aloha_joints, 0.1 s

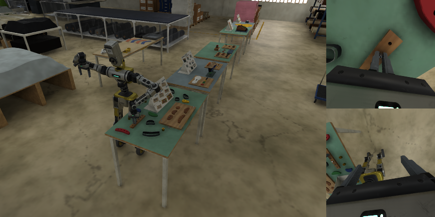R joints 128 47 -85 101 -55 115 -116, 348 -206 450, 0 0 -100, 0 -100 0, 110. L joints 82 78 -111 111 -103 63 62, 348 372 30, 0 0 -100, 42 -91 0, 10. Torso joints 486. Base. Camera 1741 1389 1313, -75 -37 -54, -45 89 1
[1.428, 1.355, -1.940, 1.935, -1.802, 1.107, 1.078, 0.09, 2.237, 0.824, -1.481, 1.771, -0.964, 2.013, -2.033, 1.00, 0.486, 0.000, 0.000, 0.000]

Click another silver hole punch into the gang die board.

[1.463, 1.393, -1.909, 1.973, -1.778, 1.168, 1.064, 0.00, 2.237, 0.825, -1.480, 1.772, -0.964, 2.013, -2.032, 1.00, 0.486, 0.000, 0.000, 0.000]
